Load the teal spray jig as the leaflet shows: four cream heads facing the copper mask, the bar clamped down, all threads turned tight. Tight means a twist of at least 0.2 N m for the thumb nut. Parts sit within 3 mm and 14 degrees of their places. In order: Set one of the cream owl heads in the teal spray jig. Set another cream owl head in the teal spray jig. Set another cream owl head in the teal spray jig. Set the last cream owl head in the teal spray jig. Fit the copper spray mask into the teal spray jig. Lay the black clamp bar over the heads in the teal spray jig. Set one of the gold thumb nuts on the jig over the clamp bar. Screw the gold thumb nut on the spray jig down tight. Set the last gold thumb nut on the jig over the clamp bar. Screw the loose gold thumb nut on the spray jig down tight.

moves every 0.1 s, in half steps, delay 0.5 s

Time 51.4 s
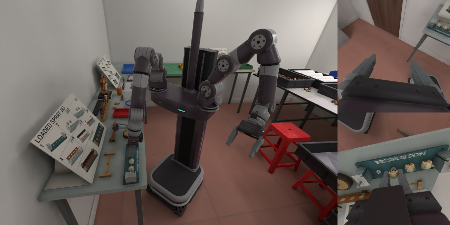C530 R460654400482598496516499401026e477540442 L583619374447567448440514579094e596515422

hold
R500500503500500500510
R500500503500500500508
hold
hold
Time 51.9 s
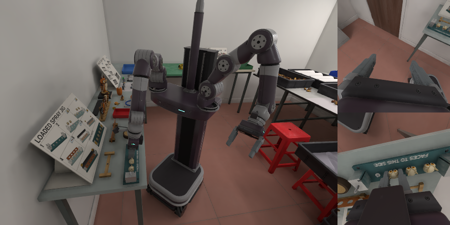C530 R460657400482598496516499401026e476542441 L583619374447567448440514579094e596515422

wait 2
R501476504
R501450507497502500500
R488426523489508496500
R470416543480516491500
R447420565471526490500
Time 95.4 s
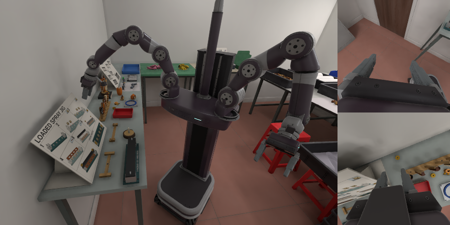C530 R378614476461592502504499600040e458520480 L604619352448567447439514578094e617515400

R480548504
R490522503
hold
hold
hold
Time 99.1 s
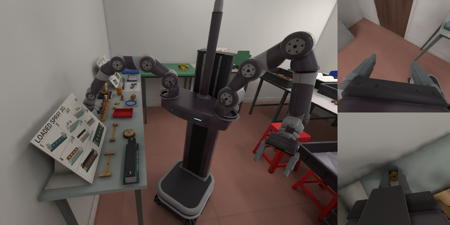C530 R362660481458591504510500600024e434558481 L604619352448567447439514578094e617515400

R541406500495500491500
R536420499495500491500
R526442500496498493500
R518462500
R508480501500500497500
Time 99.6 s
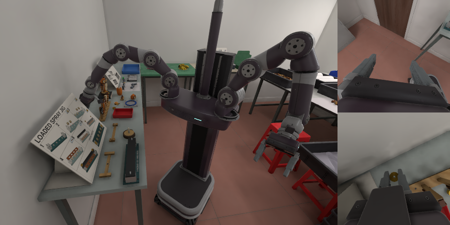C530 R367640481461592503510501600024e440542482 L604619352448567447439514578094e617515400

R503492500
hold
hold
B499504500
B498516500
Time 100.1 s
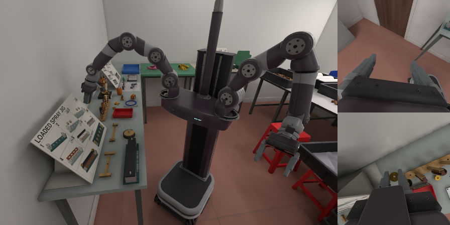C530 R375623481466594500509504599024e450528483 L604619352448567447439514578094e617515400

B496531500
B494544500
B493550501
B493548501
R498502504 B495538500
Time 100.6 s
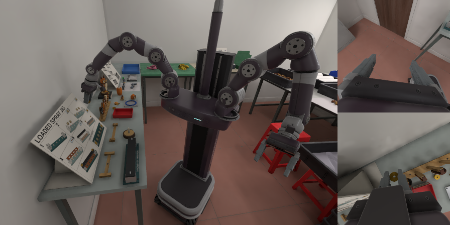C530 R375624481466594500509504599024e451528483 L605618352448567447439514578094e618515399

B497524500
hold
R491506505499500498500
hold
hold
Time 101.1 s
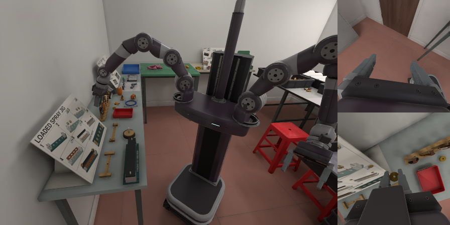C530 R398622469466594500509503600024e470528472 L628619340447567447439513578094e638516389

hold
hold
hold
hold
R509498480500494500500
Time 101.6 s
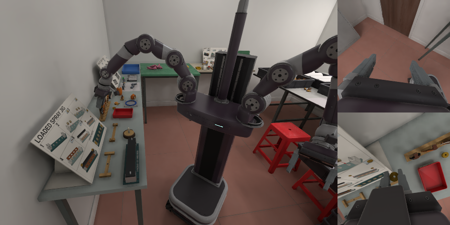C530 R400624468466594499509504599024e475528470 L629618339448567447439514578094e643515387

R521496454500484500500
R536494421501474502500
R546494399501468502500
R556496386504462502500
R563496378504458502500
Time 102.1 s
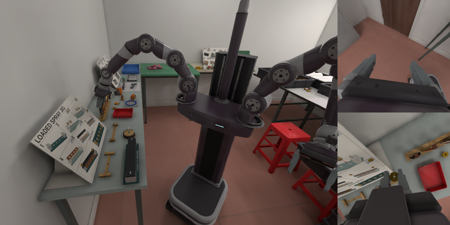C530 R400623467466594499509504600024e476528470 L630619339448567447439514578094e643515386

R568498376503454500500
R573498378504454499500
R577502379504454499500
R581506381503452500500
R582508383503450500500
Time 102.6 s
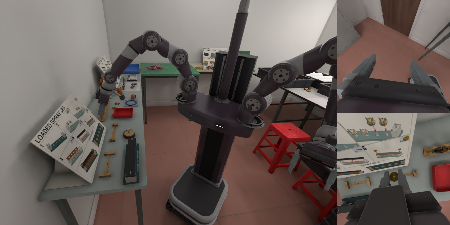C530 R412622443465594493481500598024e482524461 L630619339448567447439514578094e643515387

R585510386503450500500
R586512387501450502500
R590516389498450501500
R594518391493450498500
R594520394489452496500
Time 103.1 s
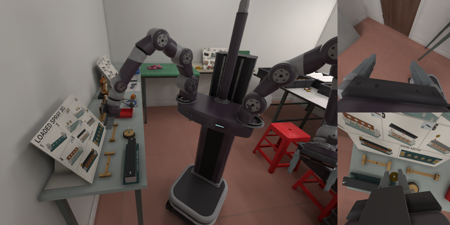C530 R432623410470594483442495581024e491521448 L630619339448567447439514578094e643515387

R580526402486458496500
R563534416483466496500
R537536444487478497500
R513530469493490498500
R503516487497496500500
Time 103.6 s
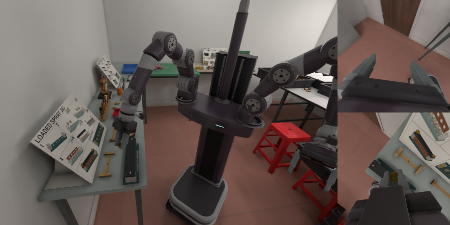C530 R456627381479593471412495547024e499523435 L630619339448567447439514578094e643515387

R500504497
hold
hold
hold
hold
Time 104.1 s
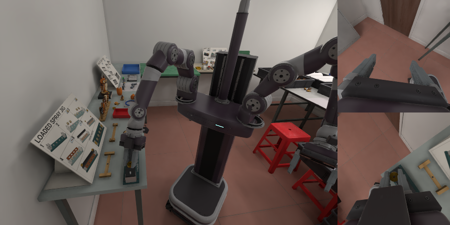C530 R467636364489591460404500527024e501532426 L630619339448567447439514578094e643515387

hold
R498498504
hold
hold
hold
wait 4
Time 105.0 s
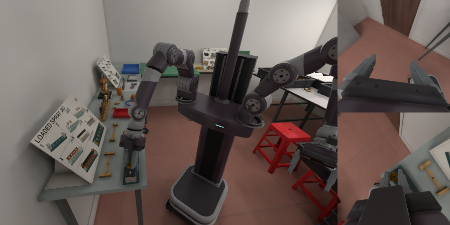C530 R467637364488591460404500527024e501533426 L630619339448567447439514578094e643515387

hold
R500500503
R500506503
R500508503
R498510501
R498510501
R498510501
R497508503
R498508504499500498500
R500508503
R498508501
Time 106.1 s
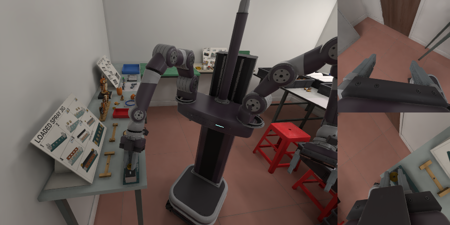C530 R467639364489591460404500527024e500534425 L630619339448567447439514578094e643515387

R498508501
R500508503
R500508503
R500508503
R500508503
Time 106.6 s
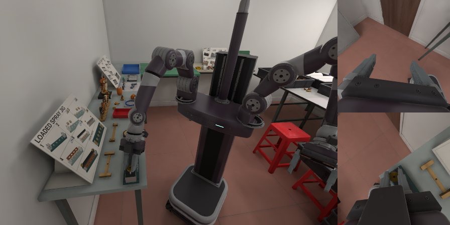C530 R467642364489591459404500527024e499537425 L630619339448567447439514578094e643515387

R500508503
R501508502
R501508502
R501508502
R500512503
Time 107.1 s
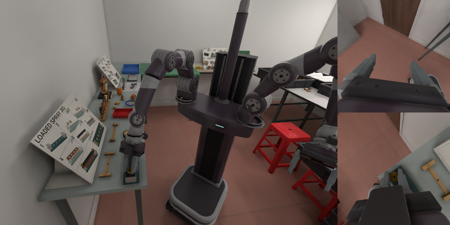C530 R467645364489591459404500527024e499539424 L630619339448567447439514578094e643515387

R498500501500500500500
hold
R501500502
hold
hold
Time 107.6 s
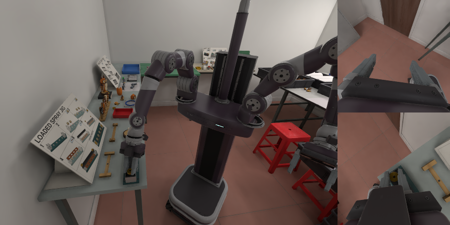C530 R467646364489590459404500527024e499541424 L630619339448567447439514578094e643515386

hold
R500500503500500500513
R501500502
hold
R500498503
hold
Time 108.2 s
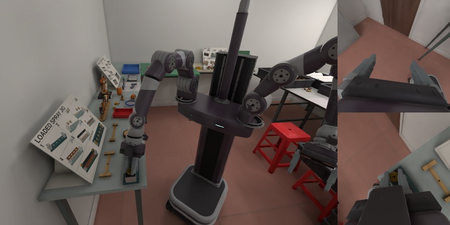C530 R467646364489590459404500527024e499540424 L630619339448567447439514578094e643515387

R500498503507500496500
R501500502518498493500
R501504502525498492500
R501504504528500493500
R499502508528502493500
R499500508528500493500
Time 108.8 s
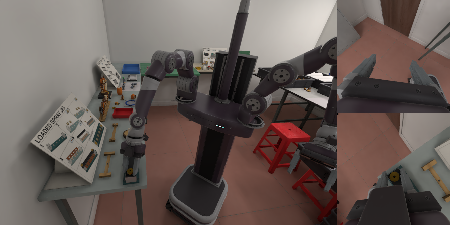C530 R467646364489591459404500527037e499541424 L630619339448567447439514578094e643515387

R499500506528500493500
R501500504529500494500
R501500504522500495500
R501500504
R501500504502500499500
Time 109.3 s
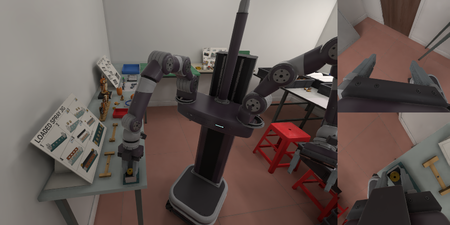C530 R467647365495598480404501526037e496540416 L630619339448567447439514578094e643515387

hold
hold
hold
hold
hold
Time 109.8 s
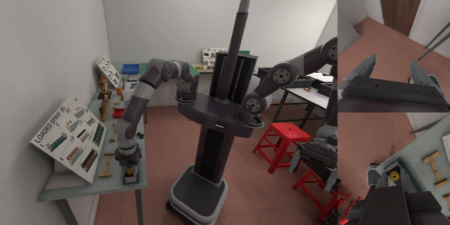C530 R467647365500600500403500526037e495546411 L630619339448567447439514578094e643515387

R500498503500476500497
R500498503500448500500
R500498503500426500500
R500498503500412500500
R498498501498406501500
R498498501498404501500
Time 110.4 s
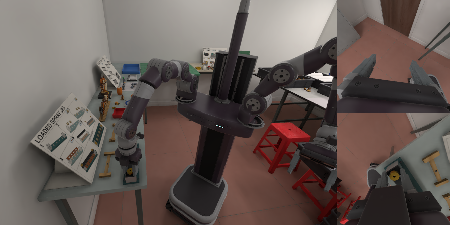C530 R467647366500600500403500524037e495546411 L630619339448567447439514578094e643515387

R500498503500402500500
R500498503500402500500
R500500503500404500500
R500498503500404500500
R500498503500402500500
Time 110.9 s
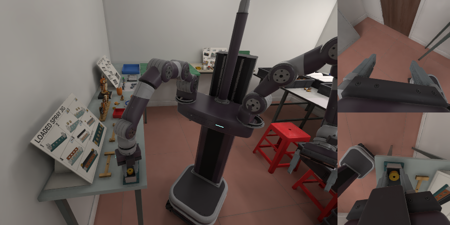C530 R467647366500600500413500450034e495546411 L630619339448567447439514578094e643515387

R500498503498402501500
R500500503498402501500
R501498502500406500500
R500498500500420500500
R498498501500442500466
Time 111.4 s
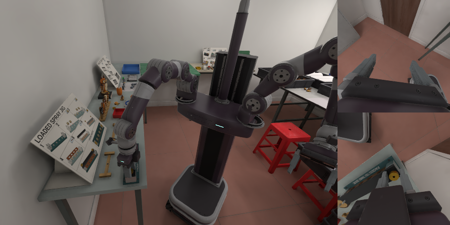C530 R467647366501600501487501401034e495546411 L630619339448567447439514578094e643515387

R500498503500492500500
R500498503499544498500
R501498502500582500500
R501498502500602500500
R501498502500610500500
